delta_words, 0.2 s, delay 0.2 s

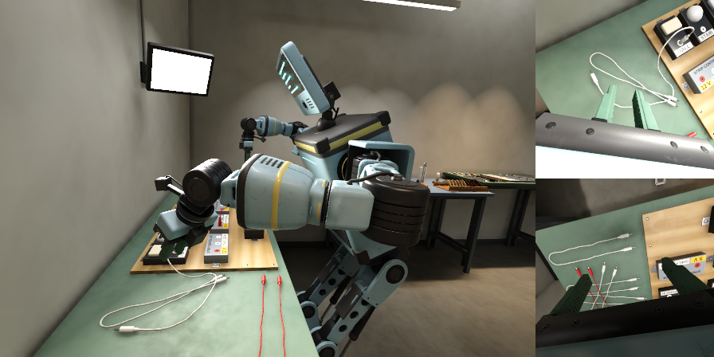R -103 224 1430, 0 100 0, 14 0 -99, 110. L -194 284 523, -45 84 31, 58 1 82, 27. Base. Camera 443, 1 21 98, 100 -5 0

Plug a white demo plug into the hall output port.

R right 0 L left 10 down 28 near 24 tipaway 4 ccw 24 tipleft 10 B500500500
